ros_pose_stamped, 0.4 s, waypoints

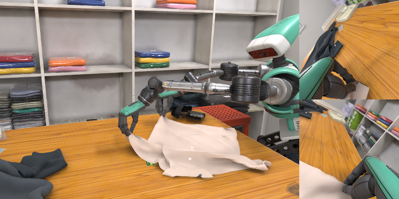R 626 269 64, 14 23 -96, 95 24 19, 0, tips 14 34 125, 17 49 125, 5 49 126, -13 47 122, -28 49 110. L 654 561 67, -2 13 -99, -85 -53 -5, 0, tips 15 -37 125, 22 -51 126, 9 -52 126, -13 -47 121, -27 -49 109. Camera 172 1434 484, 39 -88 -27, -91 -41 1
right_pose: {position: {x: 0.6259, y: 0.2691, z: 0.0637}, orientation: {x: -0.603, y: -0.787, z: -0.132, w: 0.015}}
right_gripper: {position: 0.0000}
right_thumb: {thumb_x: 0.0141, thumb_y: 0.0342, thumb_z: 0.1254}
right_index: {index_x: 0.0173, index_y: 0.0487, index_z: 0.1247}
right_middle: {middle_x: 0.0047, middle_y: 0.0495, middle_z: 0.1259}
right_ring: {ring_x: -0.0126, ring_y: 0.0472, ring_z: 0.1218}
right_little: {little_x: -0.0278, little_y: 0.0490, little_z: 0.1095}
left_pose: {position: {x: 0.6543, y: 0.5609, z: 0.0672}, orientation: {x: -0.874, y: 0.481, z: 0.041, w: 0.051}}
left_gripper: {position: 0.0000}
left_thumb: {thumb_x: 0.0151, thumb_y: -0.0370, thumb_z: 0.1255}
left_index: {index_x: 0.0218, index_y: -0.0512, index_z: 0.1259}
left_middle: {middle_x: 0.0088, middle_y: -0.0519, middle_z: 0.1258}
left_ring: {ring_x: -0.0128, ring_y: -0.0467, ring_z: 0.1212}
left_little: {little_x: -0.0271, little_y: -0.0490, little_z: 0.1093}

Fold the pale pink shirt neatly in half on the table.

right_pose: {position: {x: 0.6114, y: 0.2684, z: 0.1060}, orientation: {x: -0.597, y: -0.785, z: -0.168, w: -0.009}}
right_thumb: {thumb_x: 0.0174, thumb_y: 0.0599, thumb_z: 0.1160}
right_index: {index_x: 0.0192, index_y: 0.0356, index_z: 0.1193}
right_middle: {middle_x: 0.0049, middle_y: 0.0428, middle_z: 0.1226}
right_ring: {ring_x: -0.0126, ring_y: 0.0471, ring_z: 0.1218}
right_little: {little_x: -0.0279, little_y: 0.0490, little_z: 0.1095}
left_pose: {position: {x: 0.6293, y: 0.5647, z: 0.1217}, orientation: {x: -0.855, y: 0.509, z: 0.014, w: 0.098}}
left_gripper: {position: 0.0006}
left_thumb: {thumb_x: 0.0214, thumb_y: -0.0847, thumb_z: 0.0968}
left_index: {index_x: 0.0173, index_y: -0.0247, index_z: 0.1118}
left_middle: {middle_x: 0.0048, middle_y: -0.0381, middle_z: 0.1182}
left_ring: {ring_x: -0.0128, ring_y: -0.0465, ring_z: 0.1211}
left_little: {little_x: -0.0272, little_y: -0.0489, little_z: 0.1093}
